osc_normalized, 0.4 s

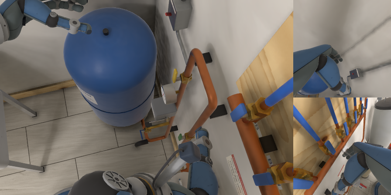R 540 -350 1469, 70 -9 -71, -40 -87 -29, 154, tips 26 -17 196, 37 167 199, 7 168 200, -22 168 194. L 757 179 1369, 51 -77 -39, -71 -63 31, 125, tips 27 0 198, 37 -150 200, 7 -153 199, -22 -153 194. Camera 428 -232 2066, 27 16 -95, 51 -86 0

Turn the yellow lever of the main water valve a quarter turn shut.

[0.001, -0.009, -0.002, 0.000, 0.000, 0.000, -1.00, 0.000, 0.000, 0.000, 0.000, 0.000, 0.000, 0.000, 0.000, 0.000, 0.000, 0.000, 0.000, -0.081, -0.370, -0.073, 0.246, 0.001, -0.061, -0.20, 0.001, -0.095, -0.001, -0.001, 0.087, 0.001, 0.000, 0.094, 0.000, 0.000, 0.095, 0.000]
